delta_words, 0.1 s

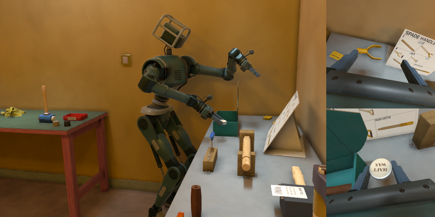R 320 419 1683, 79 57 -21, -26 1 -96, 54. L 608 185 1955, 67 67 -31, -34 -9 -94, 110. Base. Camera 533, -1 19 98, 100 3 0

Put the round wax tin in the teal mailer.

R right 9 up 26 away 42 tipleft 1 close 10 L right 0 B500500500
